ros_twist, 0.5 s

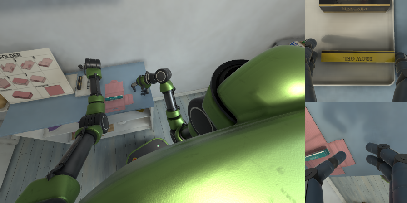R 476 -154 61, 23 30 -93, -57 -73 -37, 33, tips 0 -26 145, 12 24 147, -12 24 147. L 771 102 25, 18 48 -86, 91 -42 -4, 126, tips 0 77 145, 12 -73 147, -12 -74 146. Base. Camera 88 -33 674, 40 -23 -89, -51 -86 0

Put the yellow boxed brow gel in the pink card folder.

right_twist: {linear: {x: 0.000, y: 0.000, z: 0.000}, angular: {x: 0.00, y: 0.00, z: 0.00}}
right_gripper: {position: 0.033}
right_thumb: {thumb_x: 0.000, thumb_y: 0.000, thumb_z: 0.000}
right_index: {index_x: 0.000, index_y: 0.000, index_z: 0.000}
right_middle: {middle_x: 0.000, middle_y: 0.000, middle_z: 0.000}
left_twist: {linear: {x: 0.000, y: 0.000, z: 0.000}, angular: {x: 0.00, y: 0.00, z: 0.00}}
left_gripper: {position: 0.119}
left_thumb: {thumb_x: 0.000, thumb_y: -0.014, thumb_z: 0.004}
left_index: {index_x: 0.000, index_y: 0.012, index_z: 0.002}
left_middle: {middle_x: 0.000, middle_y: 0.015, middle_z: 0.002}
cmd_vel: {linear: {x: 0.000, y: 0.000}, angular: {z: 0.000}}
